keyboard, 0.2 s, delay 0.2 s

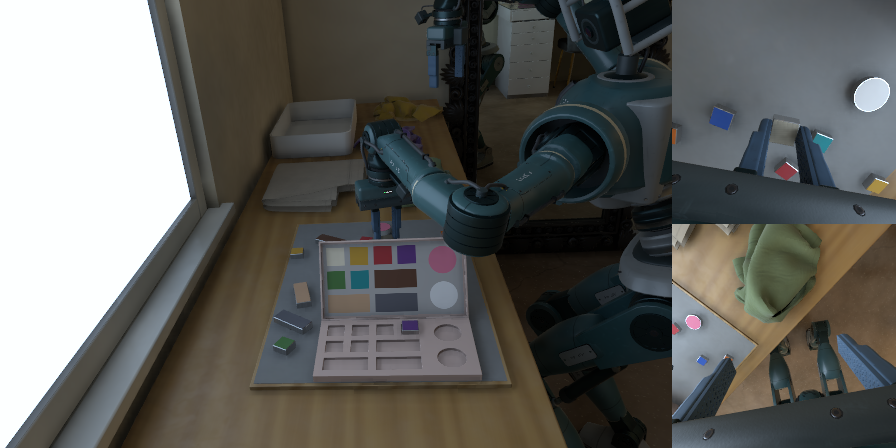R 244 293 1329, 0 100 0, 64 0 77, 110. L 61 527 984, 0 100 1, -99 0 -16, 27. Base. Camera 605, -4 45 89, 100 8 0

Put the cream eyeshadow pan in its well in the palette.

L> a14 r29 s33 e2 x3
